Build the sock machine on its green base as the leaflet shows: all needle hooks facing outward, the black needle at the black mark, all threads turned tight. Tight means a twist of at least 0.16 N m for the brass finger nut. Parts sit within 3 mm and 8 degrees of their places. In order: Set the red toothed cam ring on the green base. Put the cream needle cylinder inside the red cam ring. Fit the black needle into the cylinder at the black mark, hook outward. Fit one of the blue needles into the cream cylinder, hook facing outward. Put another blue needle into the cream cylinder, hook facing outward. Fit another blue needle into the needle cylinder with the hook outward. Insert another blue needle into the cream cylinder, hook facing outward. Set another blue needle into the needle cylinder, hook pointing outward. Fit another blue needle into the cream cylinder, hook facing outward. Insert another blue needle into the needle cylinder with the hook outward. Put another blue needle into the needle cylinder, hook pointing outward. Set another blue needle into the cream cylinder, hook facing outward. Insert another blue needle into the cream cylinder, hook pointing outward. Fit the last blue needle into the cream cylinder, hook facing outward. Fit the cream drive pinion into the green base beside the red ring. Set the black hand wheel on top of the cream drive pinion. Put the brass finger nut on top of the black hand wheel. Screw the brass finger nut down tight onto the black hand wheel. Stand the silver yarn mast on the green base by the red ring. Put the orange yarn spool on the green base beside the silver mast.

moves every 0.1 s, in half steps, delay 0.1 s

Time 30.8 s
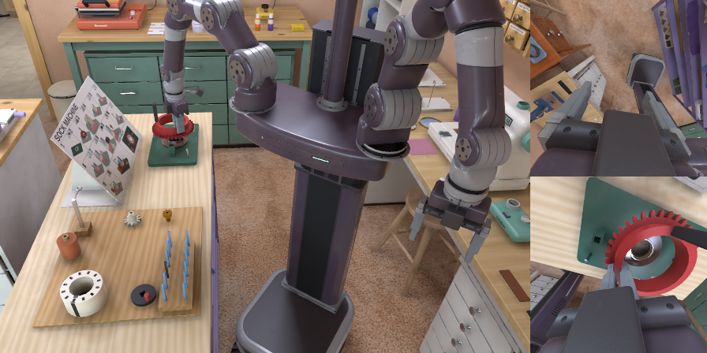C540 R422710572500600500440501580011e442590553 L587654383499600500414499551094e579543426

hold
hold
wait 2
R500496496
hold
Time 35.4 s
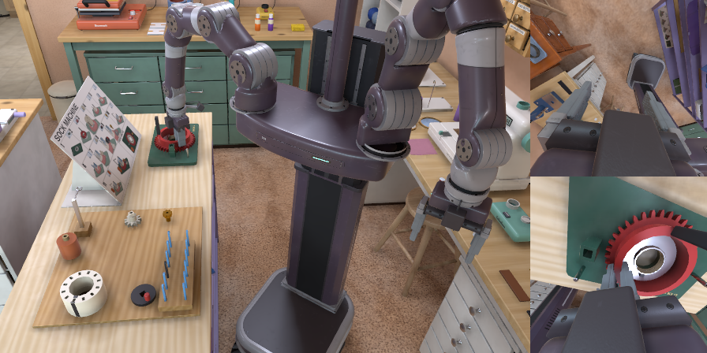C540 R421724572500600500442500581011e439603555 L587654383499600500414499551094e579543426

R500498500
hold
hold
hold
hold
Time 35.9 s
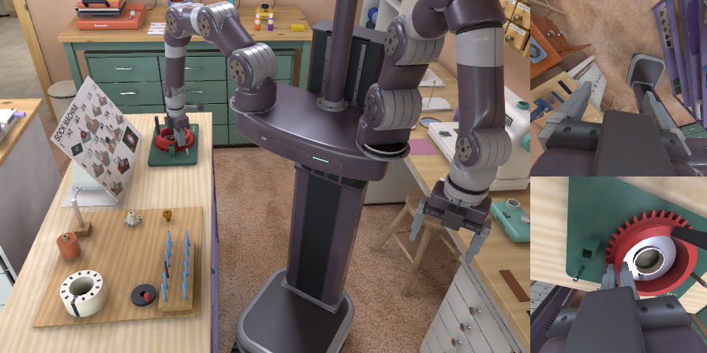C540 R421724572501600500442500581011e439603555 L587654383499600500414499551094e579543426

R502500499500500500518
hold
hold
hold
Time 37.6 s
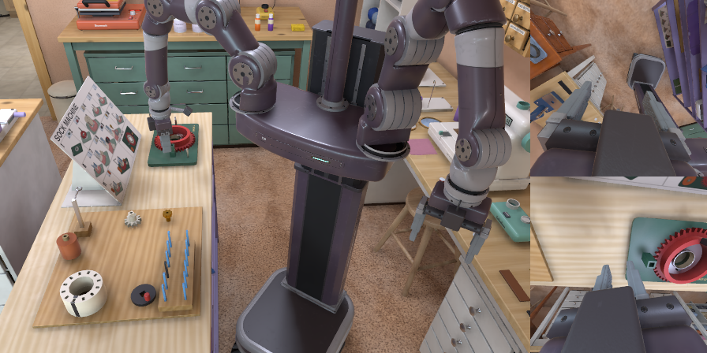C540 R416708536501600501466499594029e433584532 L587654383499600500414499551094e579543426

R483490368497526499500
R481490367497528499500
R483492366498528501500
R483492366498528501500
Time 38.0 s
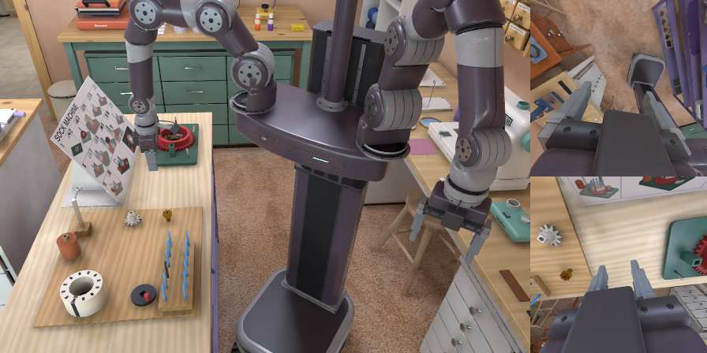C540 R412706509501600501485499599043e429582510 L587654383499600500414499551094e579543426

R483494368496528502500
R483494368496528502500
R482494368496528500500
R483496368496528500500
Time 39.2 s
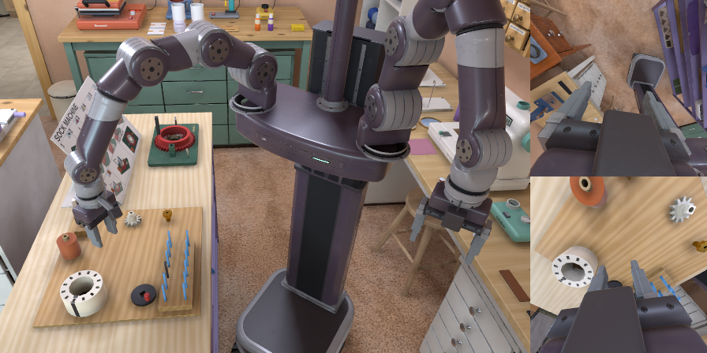C540 R399704426501600501545498589043e434595457 L587654382499600500414499551094e579543426

R489526410496520502500
R492532439496514502500
R495532471
R498526492
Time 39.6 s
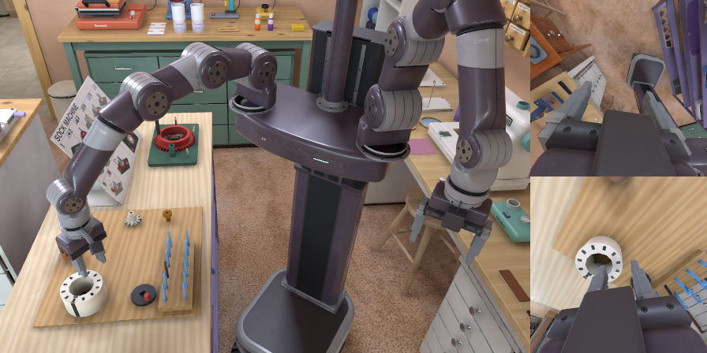C540 R397710409500600501556499583043e436610449 L587654382499600500414499552094e579543427

R500514500
hold
hold
R501498502500500500500
hold
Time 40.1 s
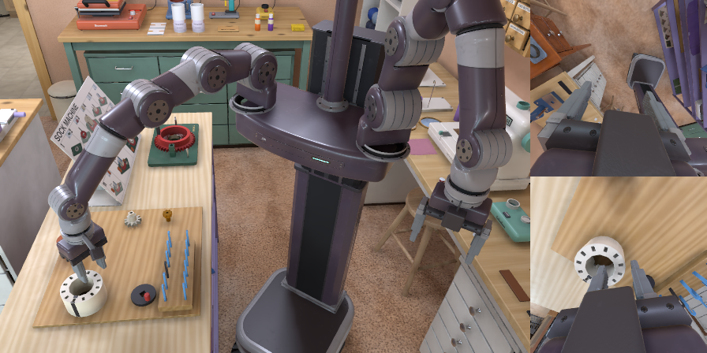C540 R397713409500600500556500583043e436615448 L587654382499600500414499551094e579543426

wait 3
R502498504
hold
hold
R501508502
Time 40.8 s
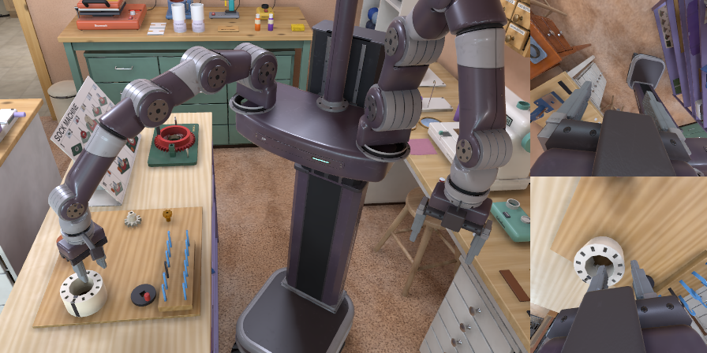C540 R397713409500600500556500583043e436614448 L587654382499600500414499551094e579543426

R501520502
R501530502
R501532502
R501524502
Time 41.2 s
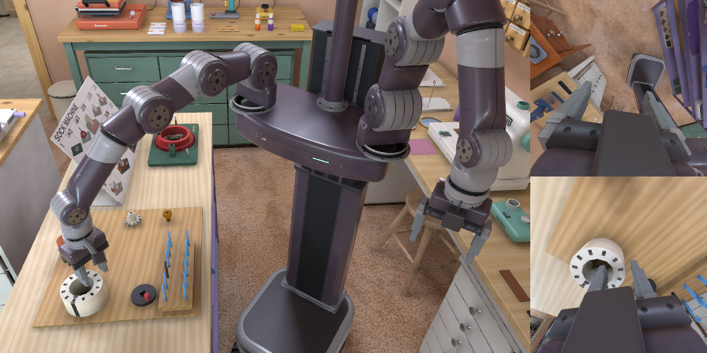C540 R397718409500600500556500583043e436618448 L587654382499600500414499551094e579543426

R501514502
R501506502
R501502502500500500460
R501498502500500500460
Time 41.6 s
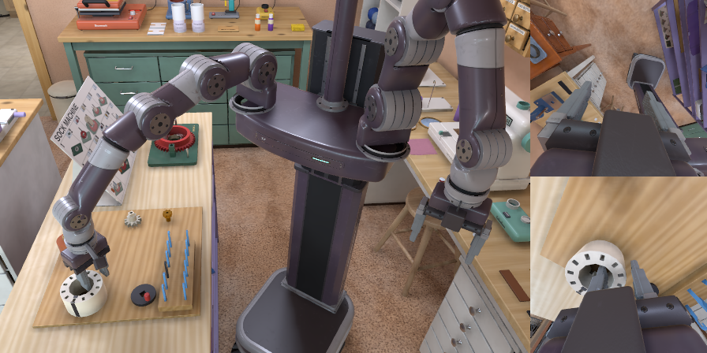C540 R397721409500600500556500583038e436623448 L587654382499600500414499551094e579543426

R501498502500500500475
hold
R501496502
R501486502
R501474506
R502458526498492501500
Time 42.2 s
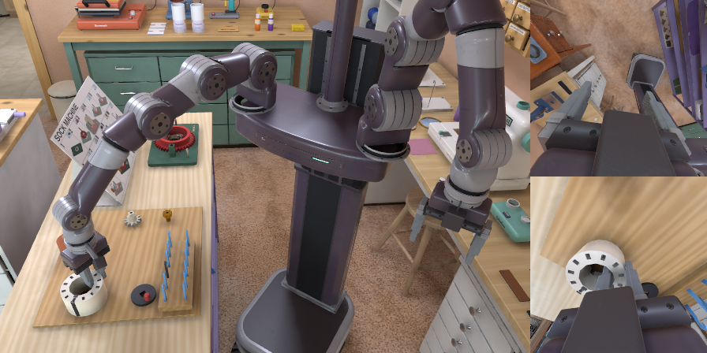C540 R397720409500600500556500583025e436622448 L587654382499600500414499551094e579543426

R503448556498484501500
R504446589500476500500
R506452615502468499500
R506458629502464499500
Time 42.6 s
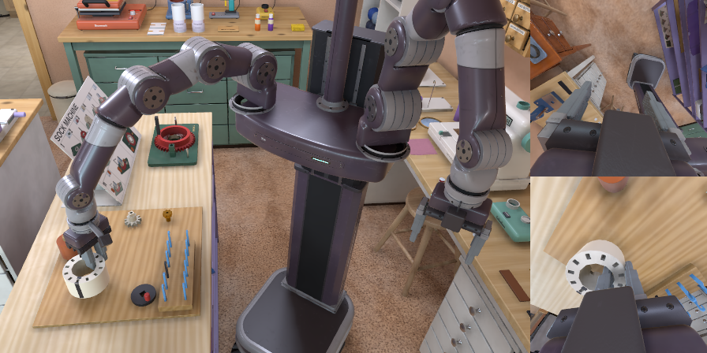C540 R397711419499600499546501589025e434605453 L587654382499600500414499551094e579543427

R506462633502464499500
R506468633502464499500
R506470633502464499500
R505470631502464499500
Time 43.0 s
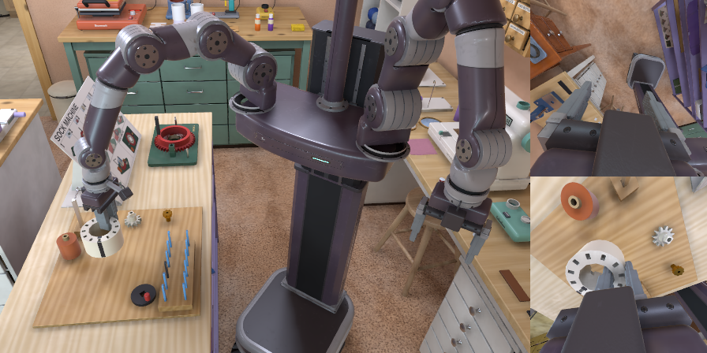C540 R399704446499600499522501598025e432589467 L587654383499600500414499551094e579543426

R504470634502462499500
R506472633503462501500
R507474635503464501500
R506474633502464499500
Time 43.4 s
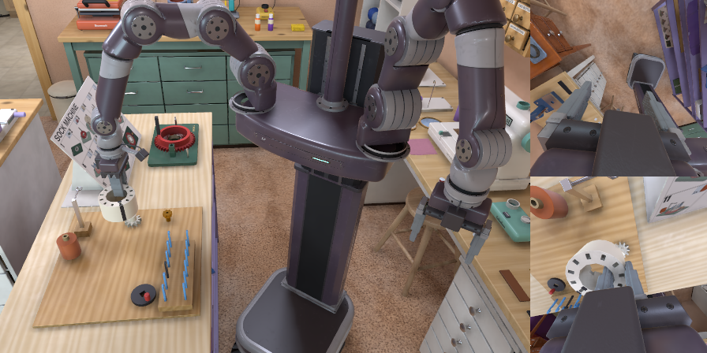C540 R400698474500600499494501600025e430580484 L587654383499600500414499551094e579543426

R506476633502464499500
R507476635503462501500
R507476635503462501500
R507476635502464499500
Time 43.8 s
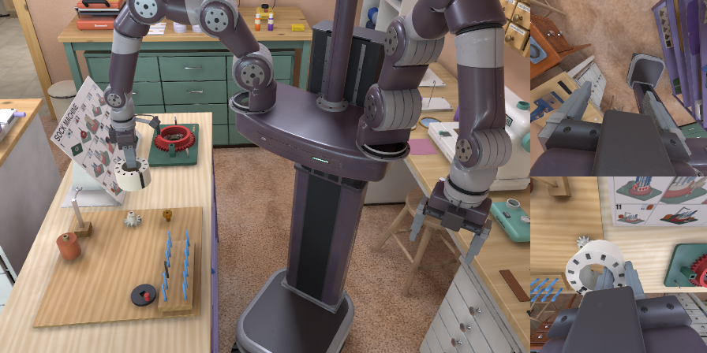C540 R401694502500600499468501595025e431574503 L587654383499600500414499551094e579543426

R507478635502464499500
R505478636503462501500
R507478635503464501500
R507480635502464499500
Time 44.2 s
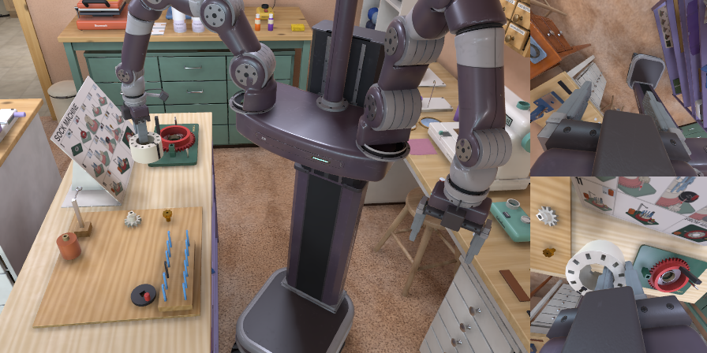C540 R402689529500600499443501582025e435572521 L587654383499600500414499551094e579543426

R507482635502462499500
R507484635503462501500
R507486635503464501500
R507492635502464499500
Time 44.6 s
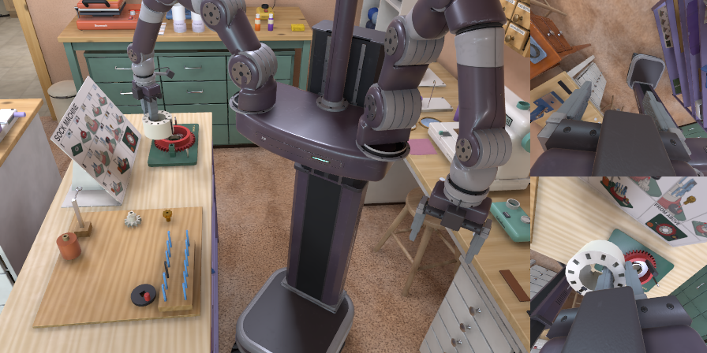C540 R403686557500600499423500564025e439574536 L587654383499600500414499551094e579543426

R507498626502466499500
R505510600503472501500
R505522569503480501500
R503538534
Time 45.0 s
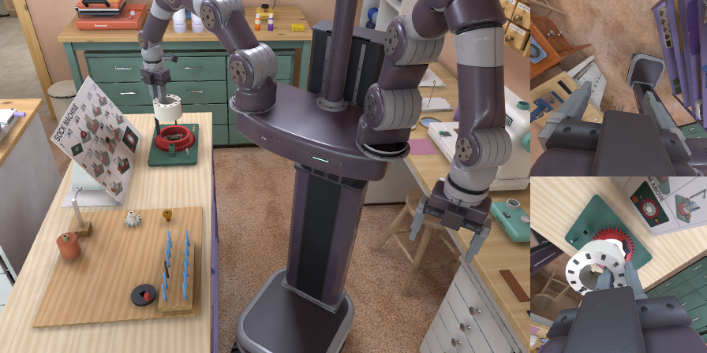C540 R404686583500600499410500544025e441582550 L587654383499600500414499551094e579543426

R504550512
R502556499
R503558496
R501556497
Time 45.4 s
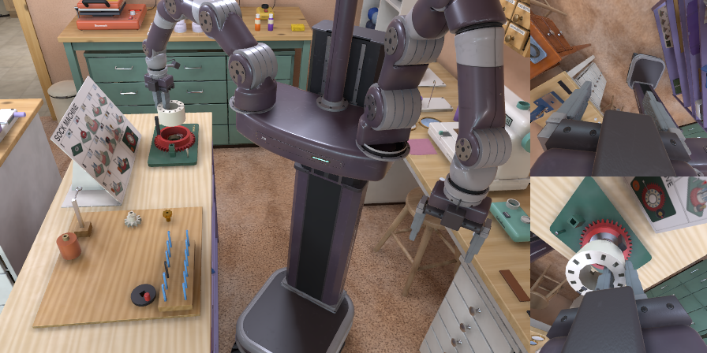C540 R405697587500600500408500540025e440591554 L587654383499600500414499551094e579543426

R502550499
R502536499
R504520498
R503508496
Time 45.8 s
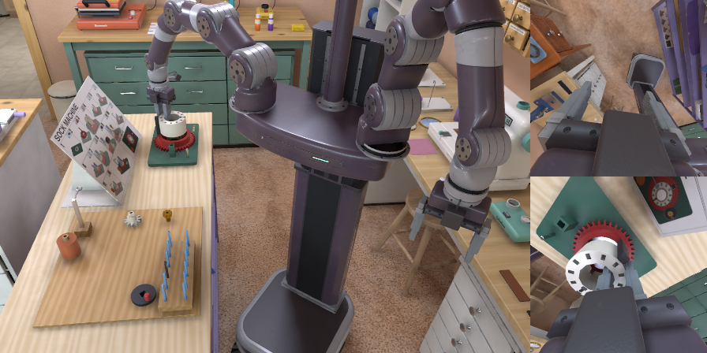C540 R404708587500600500408500540025e438599555 L587654383499600500414499552094e579543426

hold
hold
hold
hold
hold
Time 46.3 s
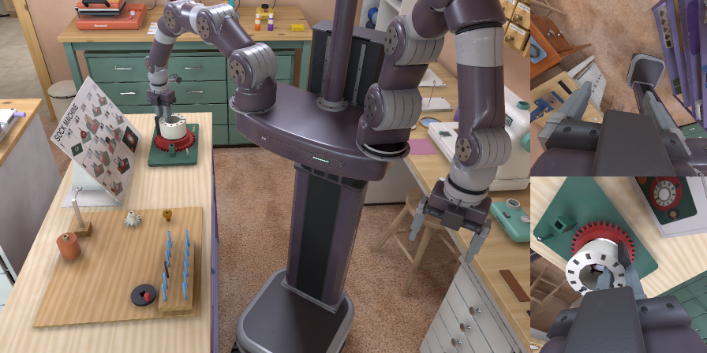C540 R404709587500600500408500540025e438600555 L587654383499600500414499551094e579543426

hold
R503494496
hold
hold
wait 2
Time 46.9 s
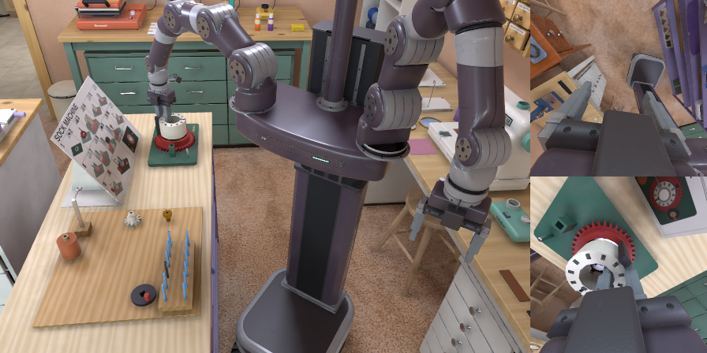C540 R405709587500600500408500540025e438600555 L587654383499600500414499551094e579543426

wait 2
R501498497500498500500
R501500497498496501500
R501502497
R501504497
R501506497
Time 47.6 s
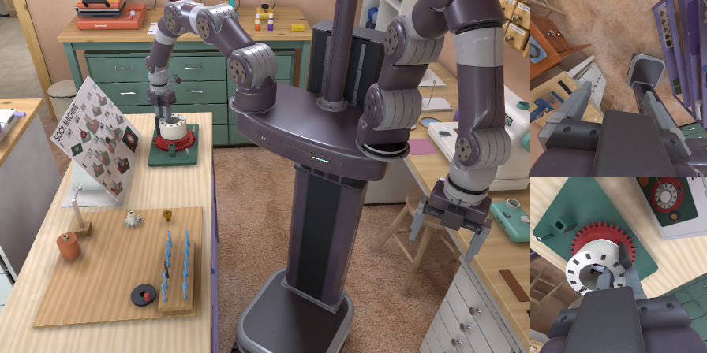C540 R404710587499600499408500539025e438601556 L587654383499600500414499551094e579543426

R501506497
R504506498
R504506498
R503506496
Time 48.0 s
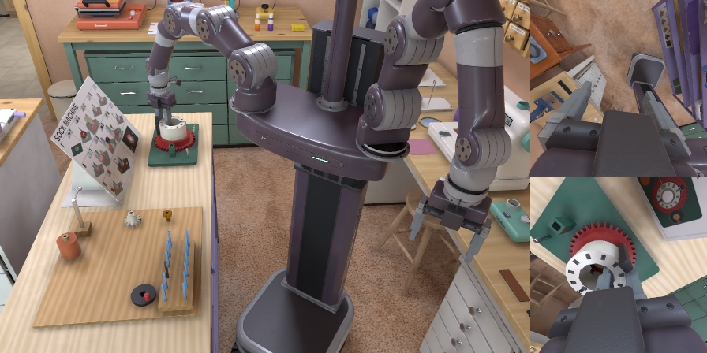C540 R404712587499600499408500539025e438603556 L587654383499600500414499551094e579543426

R501506497
R501508497
R501508497
R503506496
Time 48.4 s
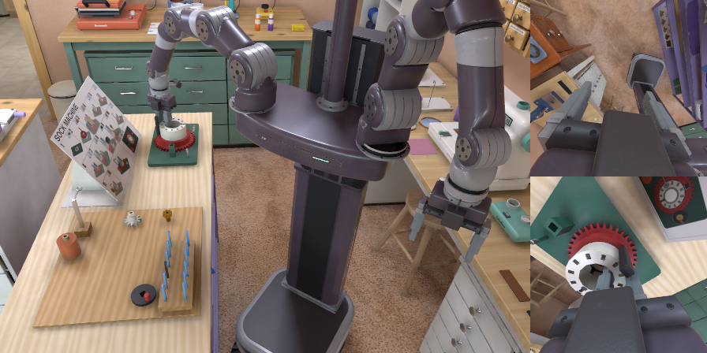C540 R404714586499600499408500539025e438604556 L587654383499600500414499551094e579543426

R501506497
R501506497
R501506497
R503508496
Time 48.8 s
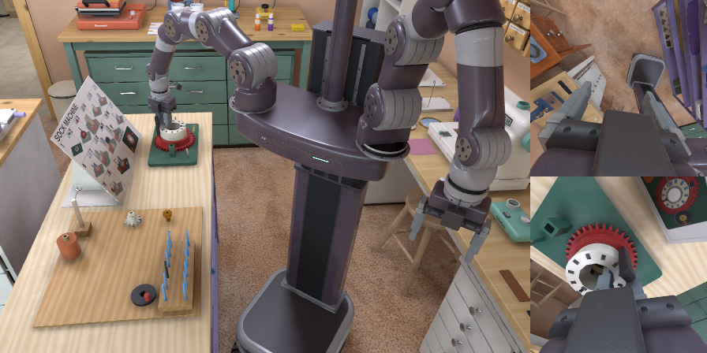C540 R404716586499600499408500539025e437606556 L587654383499600500414499551094e579543426

R503508496
R501504497
hold
hold
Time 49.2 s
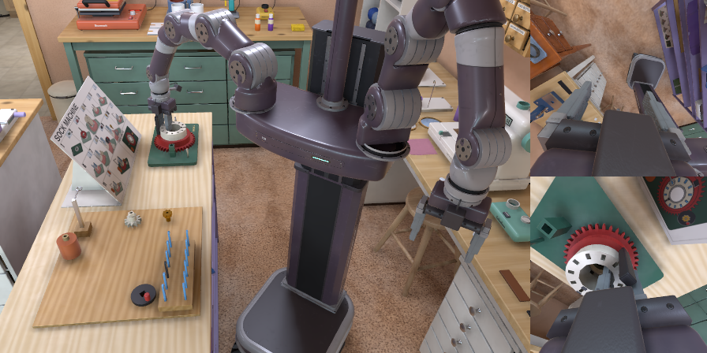C540 R404718586500600499408500538025e437608556 L587654383499600500414499551094e579543426

R501496497500500500500
hold
hold
hold
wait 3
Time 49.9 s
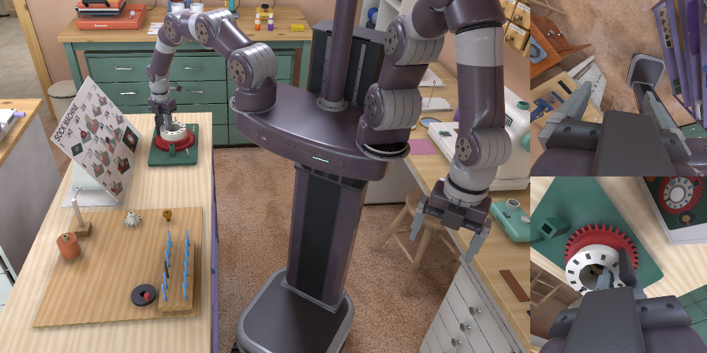C540 R404718586500600499408500538025e437608556 L587654383499600500414499551094e579543426

hold
R501498497500500500515
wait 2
R502498499
R502496499
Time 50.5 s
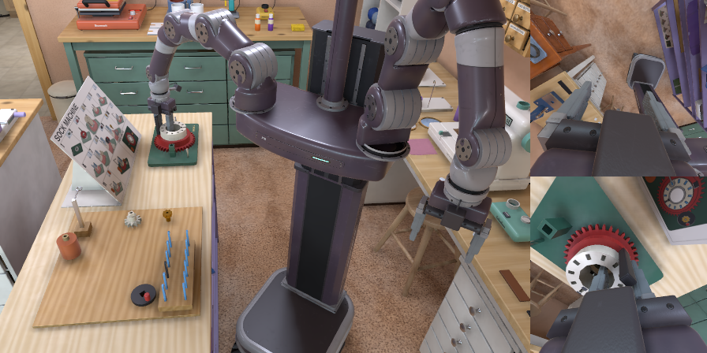C540 R404718586500600499408500538040e437608556 L587654383499600500414499551094e579543426

R502492499
R504484498
R504470498
R502450499
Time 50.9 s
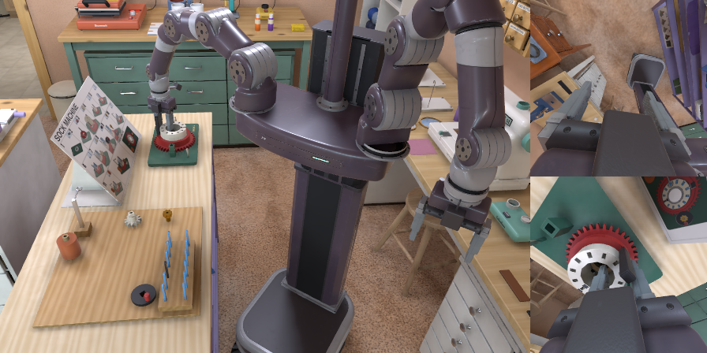C540 R404715586500600499408500538040e437607556 L587654383499600500414499551094e579543426

R501420497
R501394493
R503382483
R507386470500498500500
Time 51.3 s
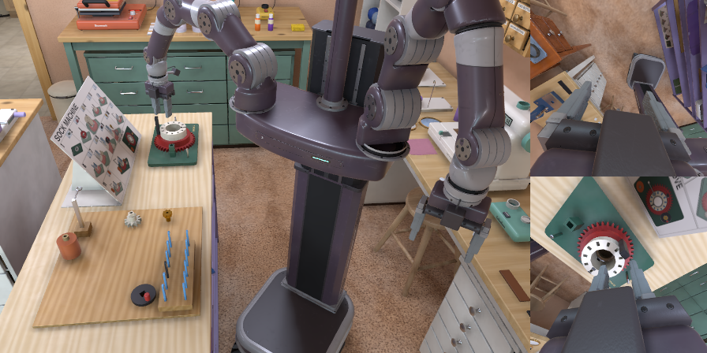C540 R404698585499600500408500538040e439593554 L587654383499600500414499551094e579543426

R513422449500494500500
R518464424499492498500
R521492398499492498500
R527502379497490499500
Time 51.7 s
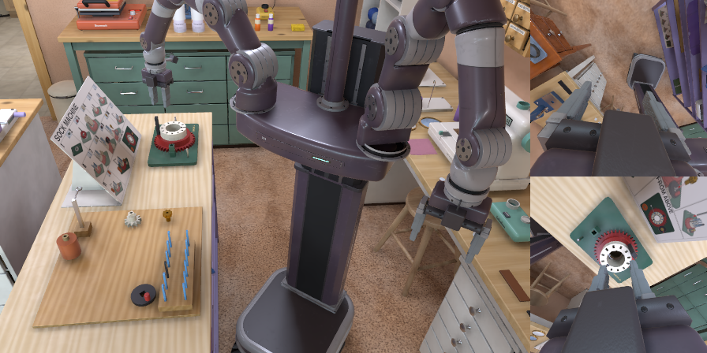C540 R407685573499600500406499534040e443577546 L587654383499600500414499551094e579543426

R531506369497488499500
R530508367499488498500
R531508364499488498500
R530508367497488499484
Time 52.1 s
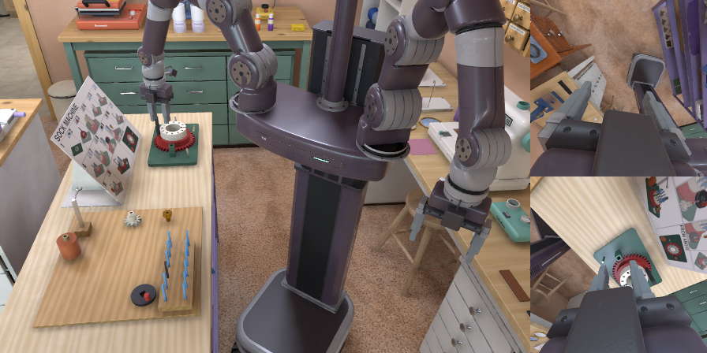C540 R413686546500600501404500527040e443569532 L587654383499600500414499551094e579543426

R532508366497488499500
R530508367498488501500
R530508367498488501500
R530510367497490499500
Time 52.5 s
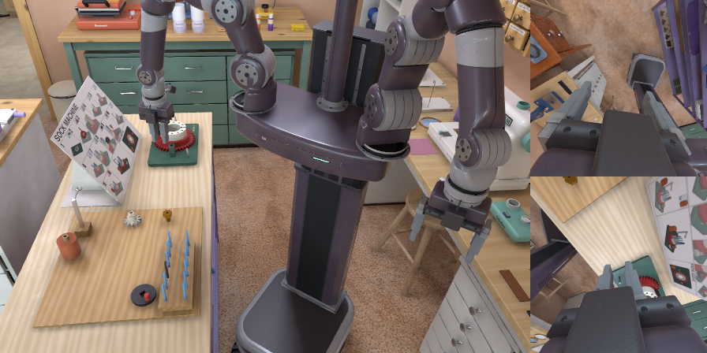C540 R419688518499600501402499518024e442566516 L587654383499600500414499551094e579543426

R532510366497490499500
R530510367496488500500
R532510366496488500500
R532510366497488499500
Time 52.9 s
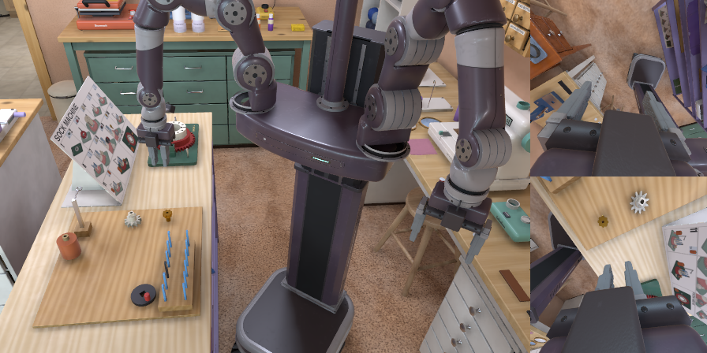C540 R425691490500600501401500510024e442566496 L587654383499600500414499551094e579543426

R530510367497488499500
R532512366497488499500
R532514366497488499500
R530516367497488499500
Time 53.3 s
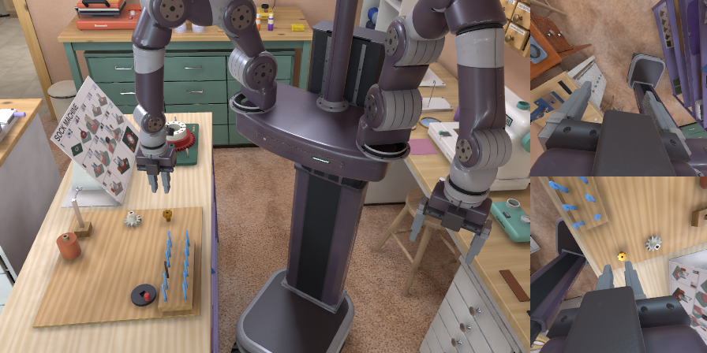C540 R431693463500600501400500502024e446569475 L587654383499600500414499551094e579543426

R531518369496488500500
R533520368496488500500
R531524373497490499500
R528528381496490497500
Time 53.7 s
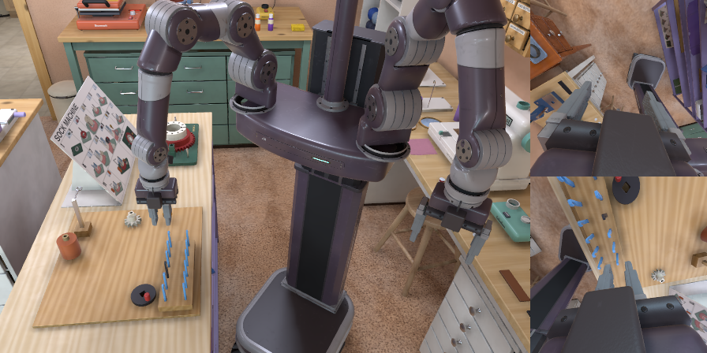C540 R437697435499600501400499493024e453575458 L587654382499600500414499551094e579543426

R523536406496492497500
R516538434497494499500
R508534467
R502528490
